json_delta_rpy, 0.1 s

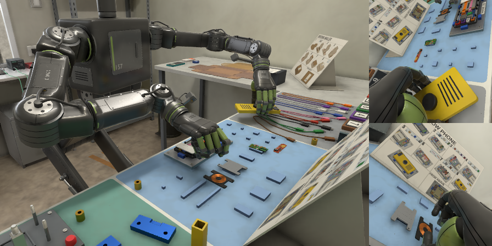R 541 -180 39, 44 -8 -89, 88 -16 45, 18, tips 17 24 106, 17 70 107, 6 44 74, -10 40 66, -21 39 60. L 526 228 53, -3 -1 -100, -53 85 0, 67, tips 15 -8 124, 20 -90 125, 4 -90 126, -12 -91 122, -27 -85 109. Base. Camera 765 -709 388, -47 79 -40, 86 51 1

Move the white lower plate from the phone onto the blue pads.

{"right": {"position": {"x": -3.6, "y": 0.9, "z": 2.1}, "rotation": {"roll": -0.6, "pitch": 0.8, "yaw": 3.1}, "grip": 0.20}, "left": {"grip": 0.55}}
